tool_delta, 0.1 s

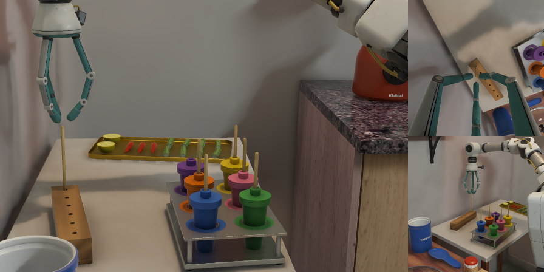R -257 312 1203, 2 100 -4, 64 -4 -76, 17, tips 0 -15 199, 13 8 200, -13 8 200. Camera 1301, 0 28 96, 100 -1 0

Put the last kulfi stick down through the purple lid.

R500499520500498500501i500501500m500500500
